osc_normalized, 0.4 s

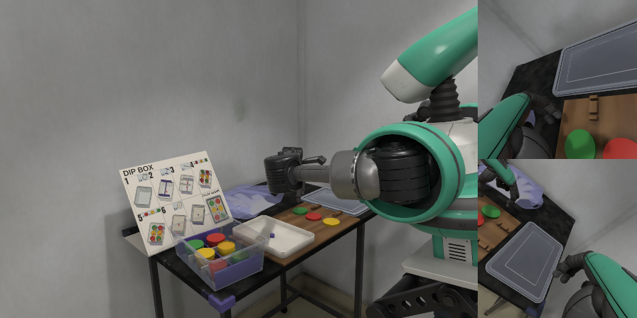R 354 -386 998, 1 -1 -100, 100 1 1, 66, tips 15 6 125, 24 88 126, 6 87 126, -10 40 66, -22 39 60. L 586 -131 868, 1 0 -100, -57 82 -1, 68, tips 15 -5 124, 24 -88 126, 6 -88 126, -10 -41 66, -21 -39 60. Base. Camera -221 845 1341, 74 -62 -24, -65 -76 -5

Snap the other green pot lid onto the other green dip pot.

[0.000, 0.000, 0.000, 0.000, 0.000, 0.000, -0.38, 0.000, 0.000, 0.000, 0.000, 0.000, 0.000, 0.000, 0.000, 0.000, 0.000, 0.000, 0.000, 0.000, 0.000, 0.000, -0.010, 0.007, -0.306, 0.000, 0.000, 0.000, -0.41, 0.000, 0.000, 0.000, 0.000, 0.000, 0.000, 0.000, 0.000, 0.000, 0.000, 0.000, 0.000, 0.000, 0.000, 0.000, 0.000, 0.000, 0.000]
